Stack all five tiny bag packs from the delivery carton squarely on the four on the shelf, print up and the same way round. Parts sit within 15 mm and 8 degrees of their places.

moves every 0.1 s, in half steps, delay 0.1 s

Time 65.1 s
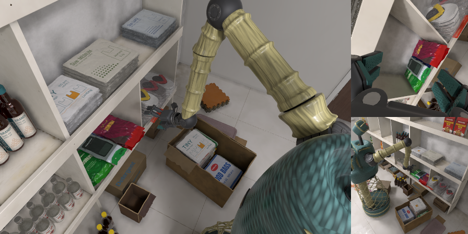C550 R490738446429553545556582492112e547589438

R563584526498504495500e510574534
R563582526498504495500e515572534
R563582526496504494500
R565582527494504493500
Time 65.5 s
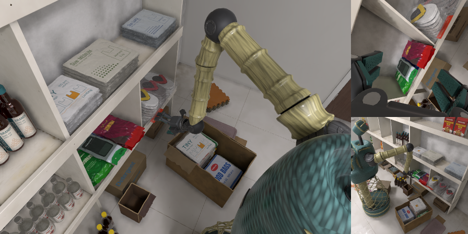C550 R503756452432556546559580490112e549605445

R565584525493504491500e519566524
R564582523493504491500e523566524
R566580523490504492500e526564523
R568580524488506491500e526560521
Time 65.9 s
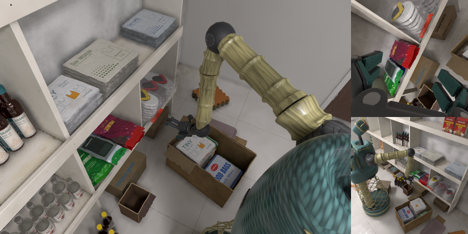C550 R517775458436562546563576484112e554620451

R566580523489506489500e529560520
R567582521489506489500e531560520
R569580522487508489500e530556516
R569580520485508488500e531556514
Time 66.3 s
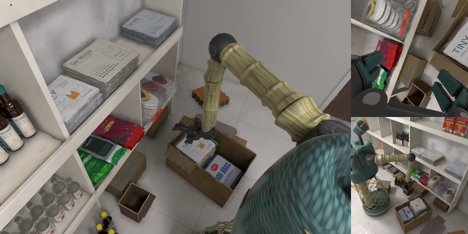C550 R532793463442570543567570475112e560634456

R570580518485508488500e532556512
R569580520485508488500e532556510
R569580520485508488500e536552512
R569580520483508487500e537552510
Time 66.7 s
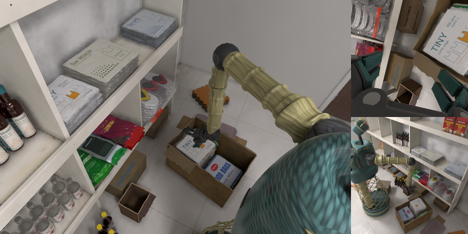C550 R547811468451579538570561464112e567646459

R569578520483508487500e536552507
R569576520485508488500e539556504
R570578518486508486500e542560503
R569578520486510486500e545562500
